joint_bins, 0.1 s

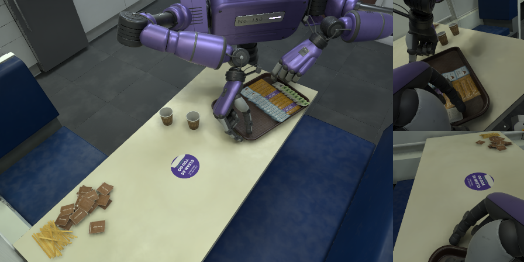R joints -46 142 66 127 65 -84 172, 788 -208 22, 45 40 -80, 40 -89 -22, 10, tips 27 53 217, 39 108 218, 10 71 112, -17 66 103, -38 66 96. L joints 111 51 -83 144 87 -54 43, 454 69 29, -20 -17 -96, -52 85 -4, 9, tips 22 -57 217, 37 -113 216, 10 -71 112, -17 -65 104, -37 -66 95. Torso joints 156. Camera 1614 -473 1078, -64 4 -77, 12 99 -5

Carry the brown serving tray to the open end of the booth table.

129 128 128 128 129 128 127 20 128 128 128 129 128 127 128 128 128 128 128 128 128 128 128 129 128 129 128 129 128 128 27 130 129 128 128 128 128 128 128 128 128 128 128 128 128 128 128
